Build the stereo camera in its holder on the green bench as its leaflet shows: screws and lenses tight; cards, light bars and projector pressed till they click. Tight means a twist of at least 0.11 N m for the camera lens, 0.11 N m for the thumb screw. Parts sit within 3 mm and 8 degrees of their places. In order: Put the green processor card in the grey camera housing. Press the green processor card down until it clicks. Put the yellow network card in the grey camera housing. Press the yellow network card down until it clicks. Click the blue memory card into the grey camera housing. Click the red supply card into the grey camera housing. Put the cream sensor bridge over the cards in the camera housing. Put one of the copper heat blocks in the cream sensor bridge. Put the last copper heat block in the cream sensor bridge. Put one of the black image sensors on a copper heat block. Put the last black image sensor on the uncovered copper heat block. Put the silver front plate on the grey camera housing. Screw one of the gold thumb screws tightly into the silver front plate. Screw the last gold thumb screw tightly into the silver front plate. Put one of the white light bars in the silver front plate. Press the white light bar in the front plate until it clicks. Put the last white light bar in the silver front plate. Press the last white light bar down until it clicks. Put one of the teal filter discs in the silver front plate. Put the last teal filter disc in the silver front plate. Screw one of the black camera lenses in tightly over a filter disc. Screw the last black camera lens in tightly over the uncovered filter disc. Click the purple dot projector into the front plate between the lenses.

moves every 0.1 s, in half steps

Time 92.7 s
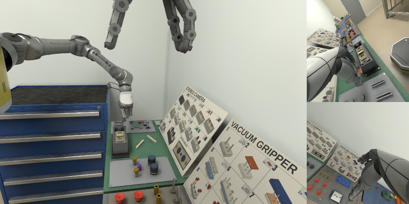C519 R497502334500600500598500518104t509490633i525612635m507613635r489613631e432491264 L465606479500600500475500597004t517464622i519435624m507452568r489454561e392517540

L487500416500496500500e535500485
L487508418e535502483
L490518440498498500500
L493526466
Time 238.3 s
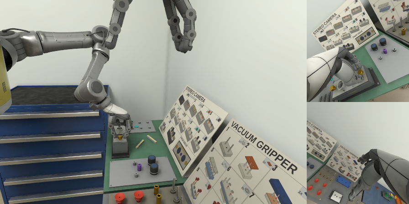C519 R498502334500600500598500518104t509490633i525612635m507613635r489613631e432491264 L468604437500600499406499465022t515469634i526431635m506430635r489457571e434507503

L496500498504408500500
L496498498504430500500t500499500i500501500m500501500
L496498500504462500500t501496500i500504500m500504500
Lt501496500i500504500
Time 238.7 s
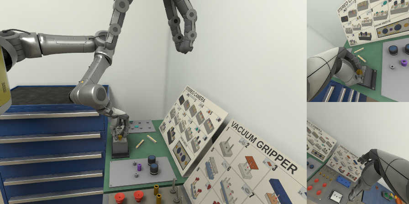C519 R498503334500600500598500518104t509490633i525612635m507613635r489613631e432491264 L467605437500600500436500423019t516468634i526432635m506432635r489457571e440511493

L498498502t501496500i500505500m501504500
L498498502500500500500t501496500i500505500m501504500
Lt500501500i500505500m500504500
Li500505500m500505500
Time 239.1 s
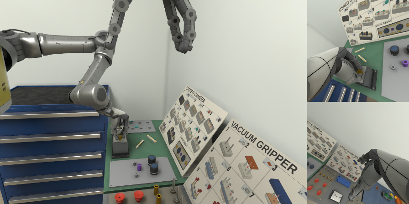C519 R497502334500600500598500518104t509490633i525612635m507613635r489613631e432491264 L468605437500600500437500423012t516465635i526437636m507436635r489457571e440511493

Lt501493498i499502499m500502499
Lt502482495i498507497m499506497r500499497
Lt503472490i497511495m499510494r500500497
L496498500500504498500t503472489i497513494m499512493r500500497
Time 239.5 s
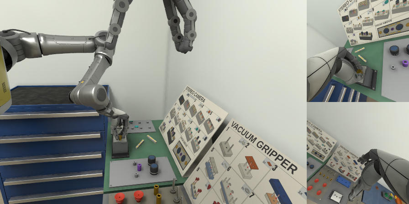C519 R498502334500600500598500518104t509490633i525612635m507613635r489613631e432491264 L468605437500600500437500423009t516464634i526439635m507438635r489456569e441511493

L498498502500524498500t503473489i497514494m499513494r500500497e494490510
L498498502500552500500t502473489r500500497
L498498502500582500500t502474489r500500497e470478553
L496498502500602500500t502474489m500512494r500499497e457472572
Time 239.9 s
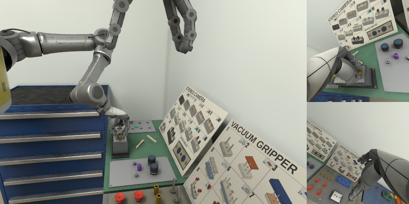C519 R498503334500600500598500518104t509490633i525612635m507613635r489613631e432491264 L468605436500600501414501449007t516463634i526439635m505439635r489456565e437508499

L496498504500612500500t502474489r500499497
L498498504498614500500t502474490r500499497e439470580
L498498504498616500500t501474490r500499498
L496498502498616500500t501474489r500499498e454468548
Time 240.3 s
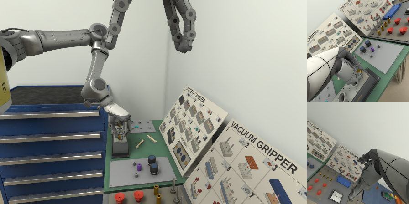C519 R497502334500600500598500518104t509490633i525612635m507613635r489613631e432491264 L467605436500600501404500529007t516463634i526439635m506439635r489455561e426502513

L496498502498614500500t501473489i497513495r500499499
L498498502498614500500t501474489r500499499
L498498502500616500500t501474490
L498498502500616500500t501474490
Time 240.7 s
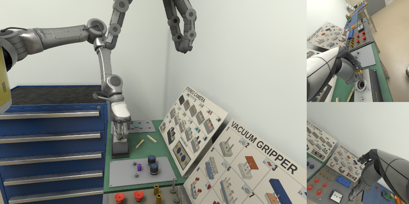C519 R497502334500600500598500518104t509490633i525612635m507613635r489613631e432491264 L467605437501600501458500591007t516462634i525439635m506438635r489454560e424496515

L498498502500614502500t500474490
L498498502500614502500t500474490e550516440
L500498502500614502500t500474490e552534438
L500498502502614502500t500474489
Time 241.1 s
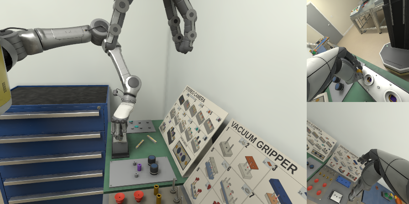C519 R498503334500600500598500518104t509490633i525612635m507613635r489613631e432491264 L467605437501600500539500592007t516462634i525439635m506438635r489454560e433499504

L498498500502614500500t500474489e553536420
L498498500502614500500t499475489
L498498500502614502500t499474489
L498498500504614502500t499474489
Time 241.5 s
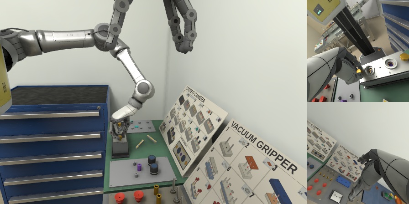C519 R498503334500600500598500518104t509490633i525612635m507613635r489613631e431491264 L468605437501600499594499533007t516462634i525439635m506438635r489454560e442503487

L498498500504614500500t499474490
L498498500502614500500t499474490
L498498500502616500500t499474490
L496498500502616500500t498474489
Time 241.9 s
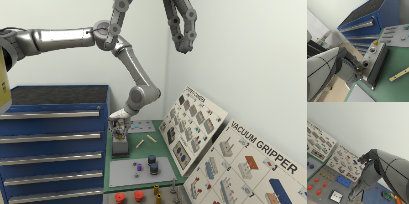C519 R498502334500600500598500518104t509490633i525612635m507613635r489613631e432491264 L468605437501600499588499452007t516462634i525439635m506438635r489454560e447500471

L496498500502614500500t498474489e504460434
L496498502502610500500t498474489
L496498502502594500500t498474489
L496498502502570500500t498474489
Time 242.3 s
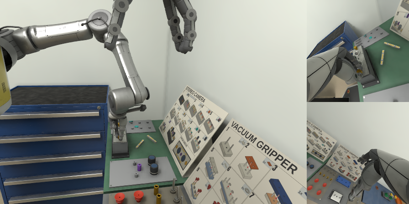C519 R497503333500600500598500518104t509490633i525612635m507613635r489613631e432491264 L468605437501600500529500404007t516463634i525439635m506439635r489454560e446492461

L496498502502540500500t498474489
Lt497474489
Lt497474489
Lt497474489
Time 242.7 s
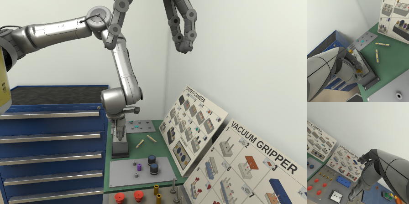C519 R498503334500600500598500518104t509490633i525612635m507613635r489613631e432491264 L468605437501600500511500401007t516463634i525439635m506439635r489454560e446489459

Lt497480493i498510497m500509496
Lt499493498i499503499m500503499
Lt500501500i500499500m500499500
hold
Li500499500m500499500
Lt500500499i500499500m500499500
Lt500502500i500497500m500497500
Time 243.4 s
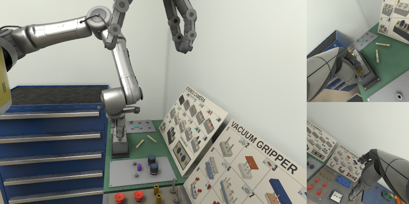C519 R498503334500600500598500518104t509490633i525612635m507613635r489613631e432491264 L468605437500600501512501401013t516466634i525437636m506437635r489454560e446489459

Lt499504500i500493500m500493500r500501503
Lt499504500m501494500r500501506
Lt500502500r500501506
L498498500500496500500i500499500r500501506
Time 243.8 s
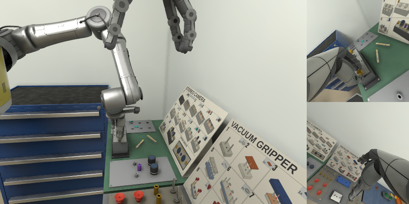C519 R498502334500600500598500518104t509490633i525612635m507613635r489613631e432491264 L468605437500600501512501401023t515470634i525431635m506430635r489455566e446489459

L498498502500474500500t500499500r500501505
L498498502500448500500r500501504
L498496504498420500500
L498494504498400498500r500501501e505542536
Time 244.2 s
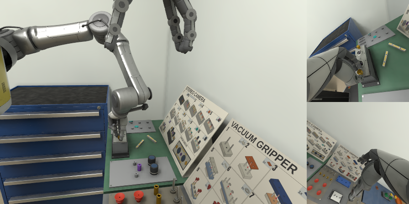C519 R498503334500600500598500518104t509490633i525612635m507613635r489613631e432491264 L467604437500600500554500416022t515469634i525430636m507430635r489456571e447494462

L498496504498388498500
L498496502498386500500
L498498504498386500500e492536564
L498498504498386500500
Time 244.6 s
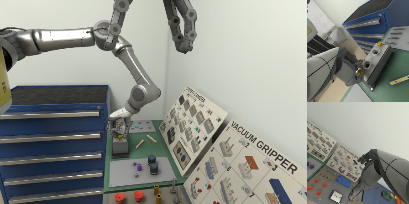C519 R498502334500600500598500518104t509490633i525612635m507613635r489613631e432491264 L468604437501600501599500483022t515469634i525430636m507430635r489457571e446501474

L496498504498386500500
L496498504498386498500
L496498502498386498500e461502591
L496498502496386498500
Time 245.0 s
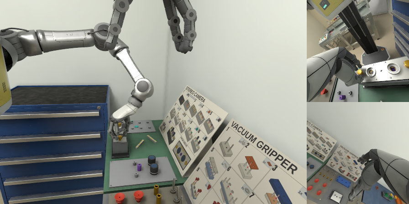C519 R498503334500600500598500518104t509490633i525612635m507613635r489613631e431491264 L468604437500600502584499554022t515469634i525430636m507430635r489457571e440503492

L496498502496386498500
L496498502496386498500
L496498502496386498500
L496498502498386498500
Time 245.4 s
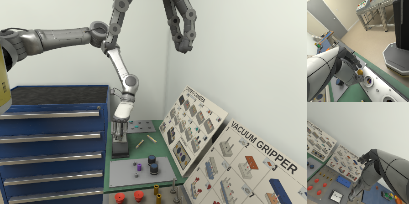C519 R497502334500600500598500518104t509490633i525612635m507613635r489613631e431491264 L467604437500600501506499600022t515469634i525430636m507430635r489457571e429500510

L496496502498386498500
L496496500498386496500
L496498498498386496500
L498496498500386496500e509494486
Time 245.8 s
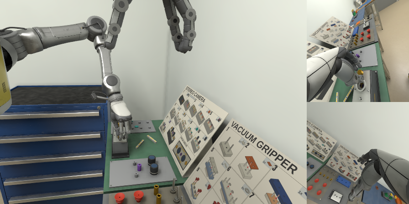C519 R497502334500600500598500518104t509490633i525612635m507613635r489613631e432491264 L468604437499600500430500571022t515469634i525430636m507430635r489457571e424494514

L498498498500386496500e516526493
L496500502502388498500e527550481
L494502504502388500500
L494502502502386498500e558536432
